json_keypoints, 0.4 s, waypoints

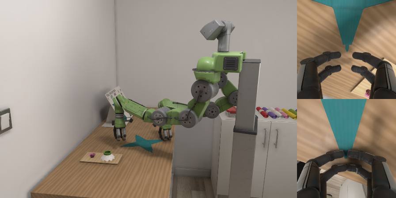R 394 -101 -2, -2 -1 -100, 71 -71 -1, 6, tips 18 -12 130, 18 10 130, -18 6 130, -18 -6 130. L 623 128 48, 1 1 -100, -71 71 0, 24, tips 18 20 130, 18 -20 131, -18 -20 131, -18 20 131. Base. Camera -142 1403 657, 39 -89 -22, -91 -40 0
{"right": {"points": [396.2, -99.3, 117.6, 384.5, -91.6, -2.3, 403.0, -110.1, -2.4], "thumb": [18.4, -12.1, 130.4], "index": [18.4, 10.1, 130.4], "middle": [-18.4, 6.0, 129.7], "ring": [-18.4, -6.3, 129.5]}, "left": {"points": [622.0, 126.4, 168.0, 607.6, 143.7, 48.0, 638.8, 112.5, 47.9], "thumb": [18.4, 20.1, 130.4], "index": [18.4, -20.0, 130.9], "middle": [-18.4, -20.0, 130.9], "ring": [-18.4, 19.8, 130.8]}, "base": [0.0, 0.0, 0.000]}

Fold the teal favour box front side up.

{"right": {"points": [396.2, -99.4, 116.3, 386.4, -94.1, -3.6, 400.6, -108.3, -3.7], "thumb": [18.4, -8.8, 128.8], "index": [18.4, 4.2, 128.3], "middle": [-18.4, 2.3, 127.8], "ring": [-18.4, -2.6, 127.7]}, "left": {"points": [619.4, 127.6, 114.1, 605.7, 145.3, -5.9, 637.1, 114.0, -5.9], "thumb": [18.4, 20.2, 130.5], "index": [18.4, -20.2, 131.0], "middle": [-18.4, -20.2, 131.0], "ring": [-18.4, 20.0, 130.9]}, "base": [-0.1, 0.0, 0.000]}
